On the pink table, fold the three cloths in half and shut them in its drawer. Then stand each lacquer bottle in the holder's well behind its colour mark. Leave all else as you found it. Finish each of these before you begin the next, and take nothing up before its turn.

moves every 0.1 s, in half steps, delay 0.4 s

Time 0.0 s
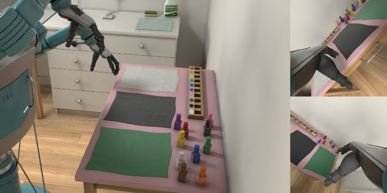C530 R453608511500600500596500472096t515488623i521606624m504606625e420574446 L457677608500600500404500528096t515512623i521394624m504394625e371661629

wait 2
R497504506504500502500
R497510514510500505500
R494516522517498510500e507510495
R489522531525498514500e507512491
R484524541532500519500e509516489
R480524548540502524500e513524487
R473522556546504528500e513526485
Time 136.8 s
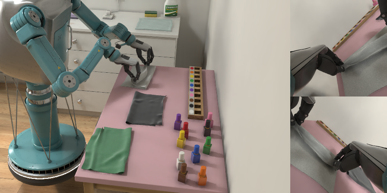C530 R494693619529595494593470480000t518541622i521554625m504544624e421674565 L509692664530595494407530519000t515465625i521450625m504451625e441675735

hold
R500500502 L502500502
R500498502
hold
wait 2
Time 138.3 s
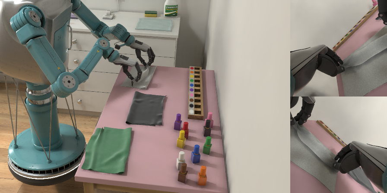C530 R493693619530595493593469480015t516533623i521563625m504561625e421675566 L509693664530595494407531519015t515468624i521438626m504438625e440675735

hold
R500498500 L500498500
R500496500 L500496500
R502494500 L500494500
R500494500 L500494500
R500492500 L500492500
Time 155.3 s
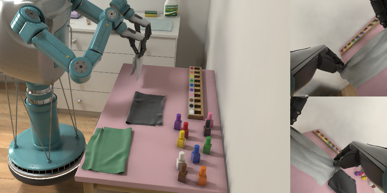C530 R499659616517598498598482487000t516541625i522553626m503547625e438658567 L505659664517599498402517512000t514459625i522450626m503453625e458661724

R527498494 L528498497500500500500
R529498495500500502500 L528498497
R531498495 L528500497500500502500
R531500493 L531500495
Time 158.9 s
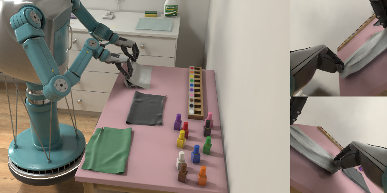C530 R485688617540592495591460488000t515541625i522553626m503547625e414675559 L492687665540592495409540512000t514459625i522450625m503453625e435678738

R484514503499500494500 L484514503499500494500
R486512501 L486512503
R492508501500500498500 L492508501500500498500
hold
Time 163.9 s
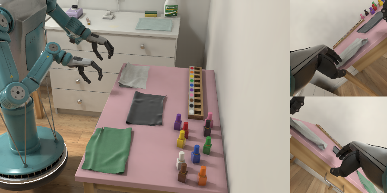C530 R446686600546588494588453488043t515518624i521576625m504576625e373675541 L454681656531595496406531512030t515476624i521431625m504431625e407678725

R490544459497500470500e457490484
R493546461497500470500e468496493
R497548462497500472500
R499548462495500471500
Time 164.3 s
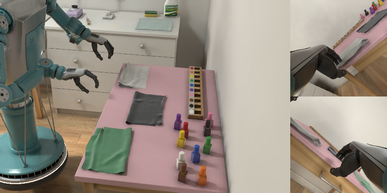C530 R444692592561579492578438490044t515518624i521576625m504577625e360672532 L454681656531595496406531512030t515476624i521431625m504431625e407678725

R501546464497502472500
R503546468496500474500
R504544472496500476500
R504542474498500478500
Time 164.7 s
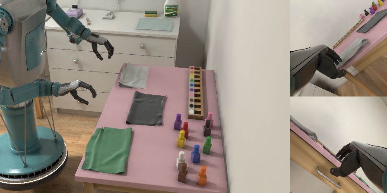C530 R443702583578561490561421492044t515518624i521576625m504577625e353671530 L454681656531595496406531512030t515476624i521431625m504431625e407678725

R506536478498500482500
R506530482497500486500
R503518488
R500506496500502498500
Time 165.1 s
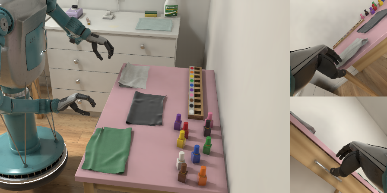C530 R444711576589544488544410495044t515518624i521576625m504577625e352674534 L454681656531595496406531512030t515476624i521431625m504431625e407678725

hold
hold
R508502499
R518506498
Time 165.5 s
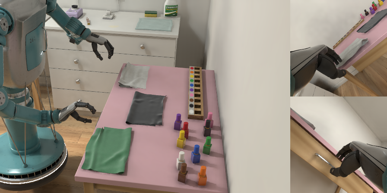C530 R445717572593534488534406496044t515518624i521576625m504577625e354677538 L454681656531595496406531512030t515476624i521431625m504431625e407678725

R524508496
R526510496
R528510497
R530510497
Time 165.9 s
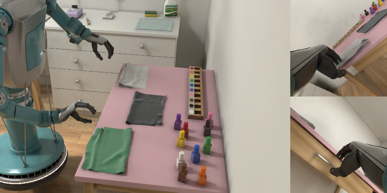C530 R445718572593534487534406496044t515518624i521576625m504577625e355678539 L454681656531595496406531512030t515476624i521431625m504431625e407678725

R526508496
R520506498
R510504497
hold
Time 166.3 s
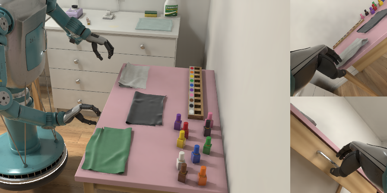C530 R451720571593534487534406496044t515518624i521576625m504577625e358679541 L454681656531595496406531512030t515476624i521431625m504431625e407678725

hold
hold
Rt500505500i500496500m500495500
hold
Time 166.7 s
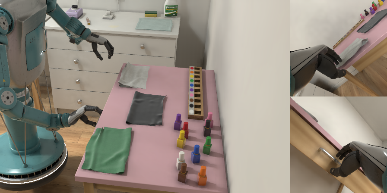C530 R455721570593534487534406496044t515518624i521576625m504577625e361680543 L454681656531595496406531512030t515476624i521431625m504431625e407678725

Rt500505500i500496500m500495500
Rt500504500i500496500m500495500
Rt500503500i500496500m500495500
Rt500503500i500496500m500495500
Rt500504500i500496500m500495500
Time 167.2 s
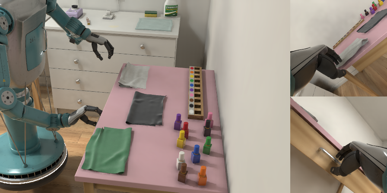C530 R455721570593534487534406496036t515522624i521572625m504572625e361680543 L454681656531595496406531512030t515476624i521431625m504431625e407678725

Ri500496500m500495500
Rt500504500i500496500m500495500
Rt500504500i500496500m500495500
Rt499504500i500496500m500495500
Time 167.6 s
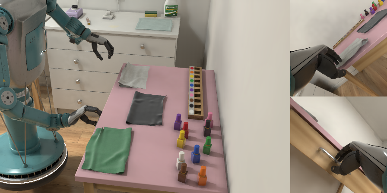C530 R455721570593534487534406496027t516525624i521568625m504566625e361680543 L454681656531595496406531512030t515476624i521431625m504431625e407678725

Rt499504500i500496500m500495500
Rt500504500i500496500m500495500
Rt500504500i500496500m500495500
Rt500504500i500495500m500495500
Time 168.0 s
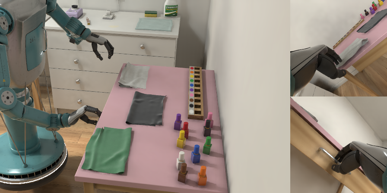C530 R455721570593534487534406496018t516529624i521563625m504561625e361680543 L454681656531595496406531512030t515476624i521431625m504431625e407678725

Rt500504500i500495500m500496500
Rt500505500i500495500
Rt500499500i500495500m500499500
Rt501514495i500492496m501495497
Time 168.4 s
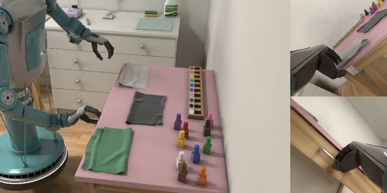C530 R455721570593534487534406496007t515535624i521558625m504554625e361680543 L454681656531595496406531512030t515476624i521431625m504431625e407678725

Rt503528487i499484491m501490494
Rt505538479i498478487m501487492
Rt505535481i496481489
hold
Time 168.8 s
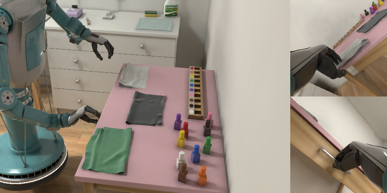C530 R455721570593534487534406496002t515536625i521553626m504552626e361680543 L454681656531595496406531512030t515476624i521431625m504431625e407678725

Ri497482490
Rm501492496
hold
Ri498481490
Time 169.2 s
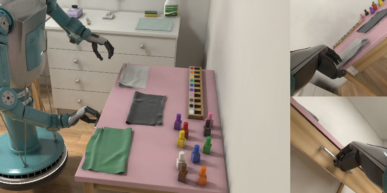C530 R455722570593535487535406496000t515542622i522548623m504546622e361680543 L454681656531595496406531512030t515476624i521431625m504431625e407678725

Rt506532482
Ri498481489
Rt506533482i498480489
Rm501492495
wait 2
Rm502492496
hold
Ri498480489
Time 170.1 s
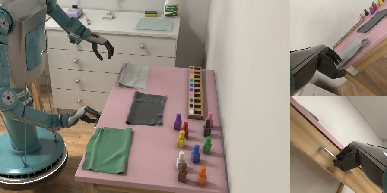C530 R455722570593535487535406496000t515542623i521548624m504545622e361680543 L454681656531595496406531512030t515476624i521431625m504431625e407678725

Ri498479488
Rm501492495
hold
R498496500
R496500502t506534481
R492502501
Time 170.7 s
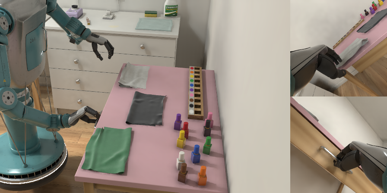C530 R455722570593535487534406496000t515542623i521548624m504544623e361680543 L454681656531595496406531512030t515476624i521431625m504431625e407678725

R486502503
R480502502i498479488
R472502503
R465500505
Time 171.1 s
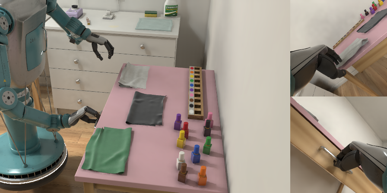C530 R455722570593534487534406495000t515542623i520548623m505544623e361680544 L454681656531595496406531512030t515476624i521431625m504431625e407678725

R457500506
R451500508
R445500507
R441500509
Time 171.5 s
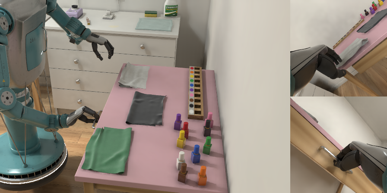C530 R452722571593534487533406495000t515542623i521548624m505544623e360680543 L454681656531595496406531512030t515476624i521431625m504431625e407678725

R439502509e475492488
R437502508
R435500508
R435500510
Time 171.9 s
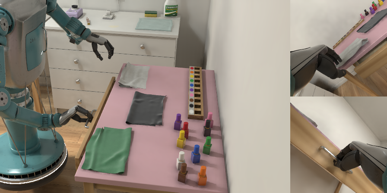C530 R444722572593534487534406495000t515542623i521548624m505544623e354680541 L454681656531595496406531512030t515476624i521431625m504431625e407678725

R437500510
R437500508
R439500509
R443500509
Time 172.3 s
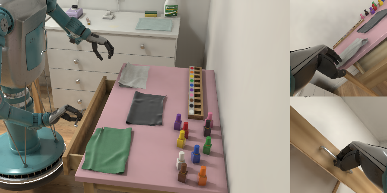C530 R432722573593534487534406495000t515543623i521548624m505544623e349678539 L454681656531595496406531512030t515476624i521431625m504431625e407678725

R447500507
R453500506
R457500506
R463500505i497478487
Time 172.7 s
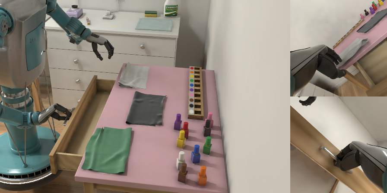C530 R419722575593534487534406495000t515543623i521548624m505544623e343677538 L454681656531595496406531512030t515476624i521431625m504431625e407678725

R469500505
R480500504
hold
hold
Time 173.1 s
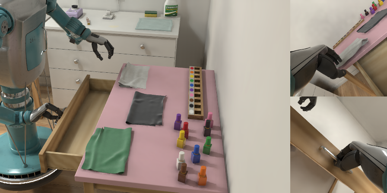C530 R410722576593534487534406495000t515543623i521549624m505544623e338676538 L454681656531595496406531512030t515476624i521431625m504431625e407678725

hold
R492500501
R486500503
R482500502
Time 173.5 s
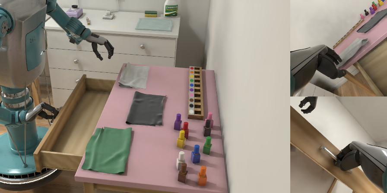C530 R406722577593534487534406495000t515543623i521548624m505544623e336676538 L454681656531595496406531512030t515476624i521431625m504431625e407678725

R480500502
R478500504
R476500504
R478500504
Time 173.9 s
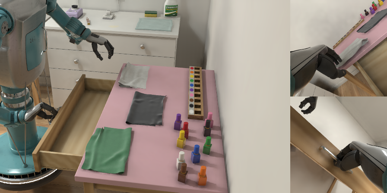C530 R404722577593534487534406495000t515543623i521549624m505544623e336676538 L454681656531595496406531512030t515476624i521431625m504431625e407678725

R480500502
hold
R494500501
hold
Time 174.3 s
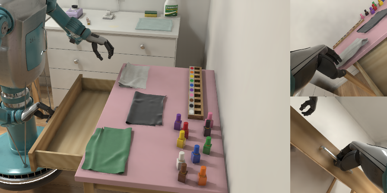C530 R400722578593534487534406495000t515543623i521548624m505544623e334676539 L454681656531595496406531512030t515476624i521431625m504431625e407678725

hold
R490500501
R486500503
R480500504
R480500504
R478500504
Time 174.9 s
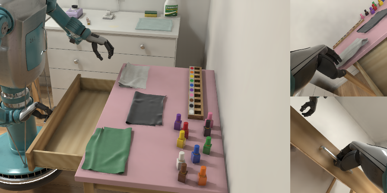C530 R399722578593534487534406495000t515543623i521548624m505544623e333676539 L454681656531595496406531512030t515476624i521431625m504431625e407678725

R476500504
R478500504
R480500502
hold
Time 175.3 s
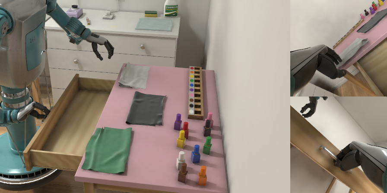C530 R396722578593534487534406495000t515543623i521548624m505544623e332675539 L454681656531595496406531512030t515476624i521431625m504431625e407678725

R494500501
hold
hold
R492500501
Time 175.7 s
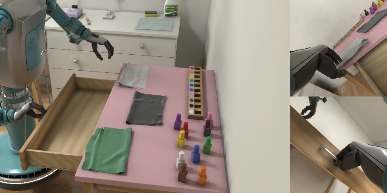C530 R392722579593534487534406495000t515543623i521549624m505544623e330675539 L454681656531595496406531512030t515476624i521431625m504431625e407678725

R486500503
R480500502
R480500504
R478500504
R478500504
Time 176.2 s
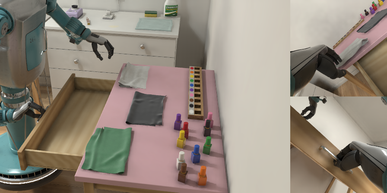C530 R390722579593534487534406495000t515543623i521549624m505544623e330675539 L454681656531595496406531512030t515476624i521431625m504431625e407678725

R478500504
R480500502
R486500503
hold
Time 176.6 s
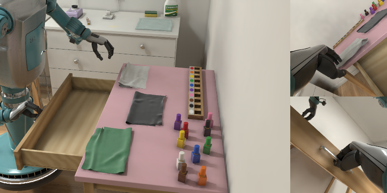C530 R387722579593534487534406496000t515543623i521549624m505544623e328675540 L454681656531595496406531512030t515476624i521431625m504431625e407678725

hold
hold
Rt502518492i498488494m500496497 Lt500504500i500496500m500496500
Rt501500500i500499500m500499500
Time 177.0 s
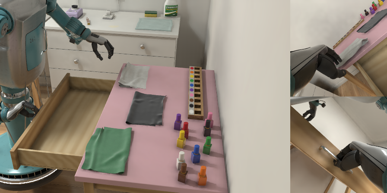C530 R384722580593534487534406495000t515543623i521549624m505544623e327675540 L454681656531595496406531512030t515476624i521431625m504431625e407678725

Rt500499500i500501500m500501500
Rt500499500i501501500m500501500
Rt500499499i500501499m500502499
Rt500498500i500502500m500504500
Rt499490501i500509500m500509500
Rt499484501i501515501m500520502
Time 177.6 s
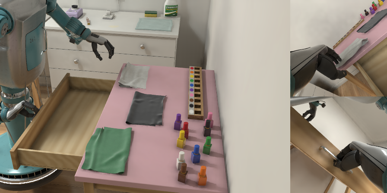C530 R383722580593534487534406496000t515541623i521551625m505545624e327675540 L454681656531595496406531512037t515479624i521427625m504428625e407678725

Rt500482501i500518501m500517501
Rt500488501m500517502
Rt500495500i499507500
hold
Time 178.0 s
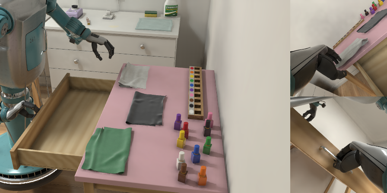C530 R383722580593534487534406496000t515538623i521554624m505550623e327675540 L454681656531595496406531512038t515479624i521427625m504427625e407678725

hold
Rt500499500
hold
hold
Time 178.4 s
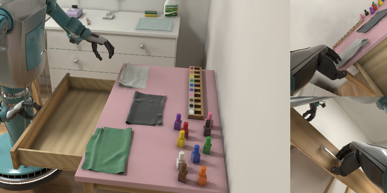C530 R383722580593534487534406496036t515521624i521572625m505572625e327675540 L454681656531595496406531512038t515479624i521427625m504427625e407678725

R500498500
hold
R498498500
R494496499
R490496501
R486496503e486496503
R482496502e480494504
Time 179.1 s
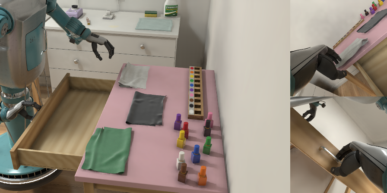C530 R383722580593534487534406496037t515521624i521573625m505573626e327675540 L454681656531595496406531512038t515479624i521427625m504427625e407678725

R476494504e478492504
R478484502e480488496
R488466501502500502500
R498454500501500506500
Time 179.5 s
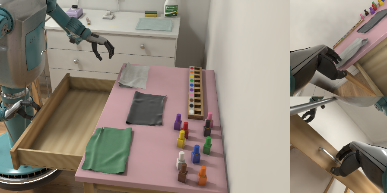C530 R381721580593535487534406496037t515521624i521573625m505573626e325674540 L454681656531595496406531512038t515479624i521427625m504427625e407678725

R500446500501500508500
R502444500501498508500
R504444500501498508500
R518442502501500510500
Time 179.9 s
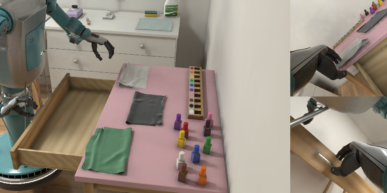C530 R377716581593536488535407495037t515521624i521573625m505573626e321671539 L454681656531595496406531512038t515479624i521427625m504427625e407678725

R540440506501500514500
R560446507501500514500 L504500502
R571456510503500514500 L510502503500500502500
R575466513503500516500 L514504505500500504500
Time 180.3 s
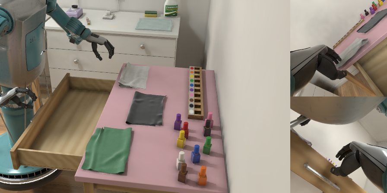C530 R378704581590543488542410494037t515521624i521573625m505573626e321663531 L454681656531595496406531512038t515479624i521427625m504427625e407678725

R577476517502500518500 L517504508500500504500
R580484521502498518500 L519502508502500504500
R584488526502498518500 L521504508502500504500
R588490528502500518500e540544522 L523506508499500506500
